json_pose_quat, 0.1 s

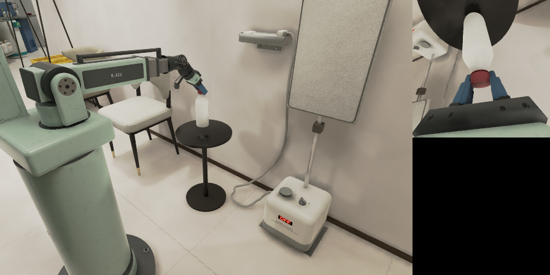R 762 -46 770, 57 -19 -80, 32 95 0, 37. Camera -287 -874 1231, 69 53 -49, 60 -80 -3
{"arm": {"position": [0.762, -0.046, 0.770], "rotation": [0.314, 0.154, 0.936, -0.050], "gripper": 0.037}}

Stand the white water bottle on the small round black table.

{"arm": {"position": [0.760, -0.046, 0.760], "rotation": [0.314, 0.155, 0.935, -0.050], "gripper": 0.000}}
